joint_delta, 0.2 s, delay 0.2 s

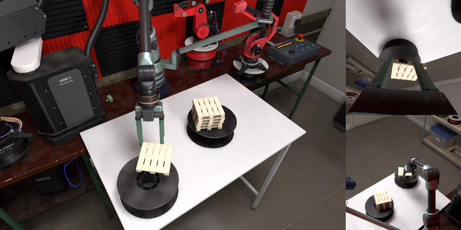R joints -20 19 103 40 5, 460 163 142, 29 10 -95, -25 97 3, 57. Camera 927 360 758, -69 -18 -70, -26 97 0

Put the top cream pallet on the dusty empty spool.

R531604430465495494
